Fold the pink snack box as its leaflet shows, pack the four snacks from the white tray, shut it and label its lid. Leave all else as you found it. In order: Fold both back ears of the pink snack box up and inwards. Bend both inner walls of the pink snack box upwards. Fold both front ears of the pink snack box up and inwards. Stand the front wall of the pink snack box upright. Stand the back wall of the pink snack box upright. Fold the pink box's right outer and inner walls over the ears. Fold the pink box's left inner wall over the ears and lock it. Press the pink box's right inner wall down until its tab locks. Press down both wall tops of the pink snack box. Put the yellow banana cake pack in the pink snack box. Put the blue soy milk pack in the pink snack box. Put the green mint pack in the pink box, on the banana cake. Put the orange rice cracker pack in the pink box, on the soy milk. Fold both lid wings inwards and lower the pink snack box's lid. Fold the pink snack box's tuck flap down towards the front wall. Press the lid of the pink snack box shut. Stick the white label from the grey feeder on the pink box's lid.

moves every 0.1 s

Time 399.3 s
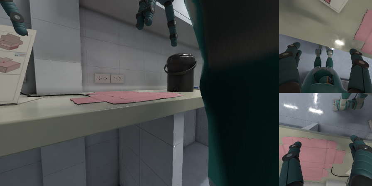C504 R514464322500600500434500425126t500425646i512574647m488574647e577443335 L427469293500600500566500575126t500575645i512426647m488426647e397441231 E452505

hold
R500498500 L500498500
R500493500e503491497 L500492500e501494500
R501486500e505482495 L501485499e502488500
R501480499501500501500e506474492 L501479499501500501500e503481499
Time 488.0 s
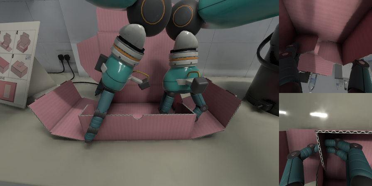C527 R524547303508597479401507491001t500489629i512505628m488508634e585471283 L472538308448585505513514402126t500578644i512424646m488424646e438455287 E500527

Rt500497499i500505499m500504499 Li500515505m500507503
Rt500493500i500509501m500511499 L497506502t500491504i500515505m500507503
Rt500487501i500514503m500515499
Rt500489501m500512498 Lt500490504m500508503
Rt500494501i500508502m500506498 Li500516505
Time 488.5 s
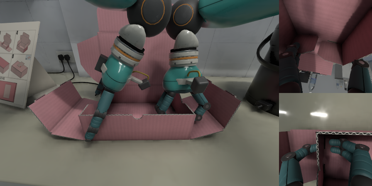C527 R524547303509597479401507491025t500477629i512518629m488521632e585471283 L472538308448585506513514402126t500576645i512425646m488425647e438455287 E500527

Ri500504501 Lm500508502
Lm500508502
hold
R500492501 Li500516505
R501476501
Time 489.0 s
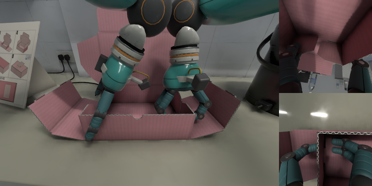C527 R525544303509597479401507491029t500476630i512522630m488523631e585470283 L472538308448585506513515402126t500574646i512425646m488427647e438455287 E500527

R502465502
R501463501 Lm500505502
R501462501e504477498 Lt500493503i500515504
R502462501e503476497 Lm500504502e503501501
R513465500502503506500i500501500 Lt500494503
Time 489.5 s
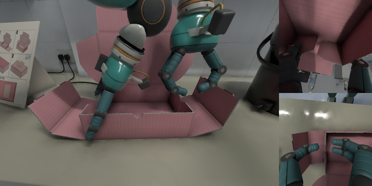C527 R526523302508598480401506491029t500476630i512522630m488523631e588458281 L472538308448585506513515402126t500574646i512427647m488428647e439455287 E500527

R531468499507510517500 Li500514504
R546475498509514525500t500499500i500502500m500501500 Lt500494502m500503501
R552481498510515527500i500501500 Li500513504
R552492498511516527500i500501500
R551506499511516527500m500501500 Li500512504m500503501
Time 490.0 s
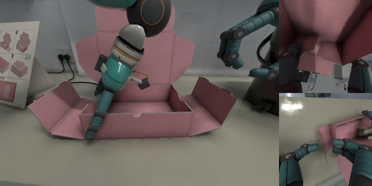C527 R547513302464593500408464512031t500475630i512524630m488523631e624456251 L472538308447585506514515402126t500572646i512428647m488427647e439454287 E500527

R542524501511515527500t500499500i500501500m500501500 Lt500496502
R526540503511515527500e521507451 Lt500497502i500511504m500502501
R511546504510514525500t500499500i500501500m500501500 Lt500498501
R500542504509512520500i500501500 Li500511503
R493539503508511518500 Lt500497501i500510503m500502501
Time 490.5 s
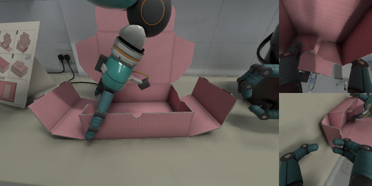C527 R558532304427561531444421522033t500474630i512525631m488525631e636463228 L472538308447585506514515402126t500574646i512428647m488427647e439455287 E500527

R493529502506509513500e503530495
R497515501503505506500 Li500509503
Lt500498501
Li500509503m500502500
Li500508503m500501500
Lt500498501
